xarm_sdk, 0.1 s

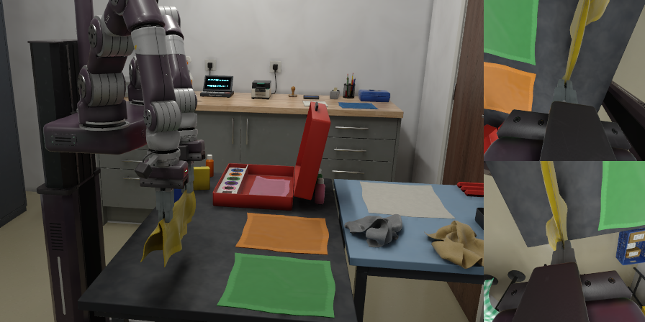R 296 -441 182, 0 1 -100, 100 -2 0, 3. L 303 -261 184, 8 -14 -99, -100 1 -8, 3. Base. Camera 569 -1372 586, -11 95 -28, 99 12 1
right.set_servo_cartesian([295.8, -441.1, 181.7, -179.8, -0.3, 89.0])
right.set_gripper_position(29)
left.set_servo_cartesian([302.9, -261.1, 183.7, -175.5, -8.2, -91.1])
left.set_gripper_position(27)
base.move(0.0, 0.0, 0.0)

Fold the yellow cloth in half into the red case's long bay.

right.set_servo_cartesian([300.4, -438.6, 186.4, -179.8, -0.5, 89.1])
right.set_gripper_position(0)
left.set_servo_cartesian([306.2, -258.1, 189.6, -174.8, -8.5, -91.2])
left.set_gripper_position(0)
base.move(-0.2, 0.1, 0.0)
